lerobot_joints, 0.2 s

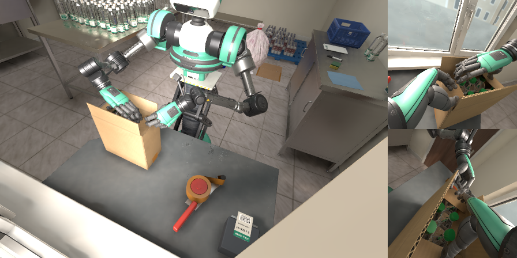R joints 59 30 -36 85 83 -88 -52, 534 -100 243, 10 5 -99, 2 100 6, 96, tips 16 -37 106, 21 130 107, 4 130 108, -12 131 104, -31 125 84. L joints 39 41 -38 117 54 -53 68, 500 11 257, -2 -77 -63, -100 3 0, 18, tips 15 -31 125, 23 -62 126, 7 -66 127, -10 -40 66, -21 -39 60. Torso joints 293. Base. Camera 967 372 792, -66 -23 -72, -41 91 8
{"right_j1.pos": 58.8, "right_j2.pos": 29.9, "right_j3.pos": -35.8, "right_j4.pos": 85.5, "right_j5.pos": 82.9, "right_j6.pos": -88.4, "right_j7.pos": -52.2, "right_grip.pos": 100, "right_thumb_x.pos": 15.7, "right_thumb_y.pos": -36.9, "right_thumb_z.pos": 105.5, "right_index_x.pos": 21.1, "right_index_y.pos": 129.8, "right_index_z.pos": 107.0, "right_middle_x.pos": 3.8, "right_middle_y.pos": 130.0, "right_middle_z.pos": 108.3, "right_ring_x.pos": -12.4, "right_ring_y.pos": 130.7, "right_ring_z.pos": 104.4, "right_little_x.pos": -30.6, "right_little_y.pos": 124.8, "right_little_z.pos": 83.6, "left_j1.pos": 39.5, "left_j2.pos": 40.7, "left_j3.pos": -38.4, "left_j4.pos": 116.8, "left_j5.pos": 53.6, "left_j6.pos": -53.0, "left_j7.pos": 67.6, "left_grip.pos": 19, "left_thumb_x.pos": 15.0, "left_thumb_y.pos": -31.4, "left_thumb_z.pos": 124.7, "left_index_x.pos": 23.4, "left_index_y.pos": -62.3, "left_index_z.pos": 125.6, "left_middle_x.pos": 6.5, "left_middle_y.pos": -66.2, "left_middle_z.pos": 126.6, "left_ring_x.pos": -9.9, "left_ring_y.pos": -40.2, "left_ring_z.pos": 66.2, "left_little_x.pos": -21.5, "left_little_y.pos": -39.2, "left_little_z.pos": 59.6, "t1.pos": 293.0, "forward.pos": 0.0, "left.pos": 0.0, "turn_left.pos": 0.0}

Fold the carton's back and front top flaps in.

{"right_j1.pos": 61.0, "right_j2.pos": 28.4, "right_j3.pos": -38.2, "right_j4.pos": 82.9, "right_j5.pos": 81.1, "right_j6.pos": -90.4, "right_j7.pos": -50.7, "right_grip.pos": 100, "right_thumb_x.pos": 16.2, "right_thumb_y.pos": -36.6, "right_thumb_z.pos": 106.0, "right_index_x.pos": 20.9, "right_index_y.pos": 130.1, "right_index_z.pos": 106.5, "right_middle_x.pos": 3.8, "right_middle_y.pos": 130.0, "right_middle_z.pos": 108.2, "right_ring_x.pos": -12.3, "right_ring_y.pos": 130.5, "right_ring_z.pos": 104.1, "right_little_x.pos": -30.3, "right_little_y.pos": 124.9, "right_little_z.pos": 83.5, "left_j1.pos": 39.6, "left_j2.pos": 43.9, "left_j3.pos": -37.2, "left_j4.pos": 117.3, "left_j5.pos": 57.2, "left_j6.pos": -53.0, "left_j7.pos": 66.4, "left_grip.pos": 15, "left_thumb_x.pos": 15.3, "left_thumb_y.pos": -30.6, "left_thumb_z.pos": 125.0, "left_index_x.pos": 23.4, "left_index_y.pos": -62.2, "left_index_z.pos": 125.6, "left_middle_x.pos": 5.5, "left_middle_y.pos": -57.2, "left_middle_z.pos": 123.6, "left_ring_x.pos": -9.9, "left_ring_y.pos": -40.2, "left_ring_z.pos": 66.3, "left_little_x.pos": -21.0, "left_little_y.pos": -39.3, "left_little_z.pos": 59.6, "t1.pos": 292.6, "forward.pos": 0.0, "left.pos": 0.0, "turn_left.pos": 0.0}
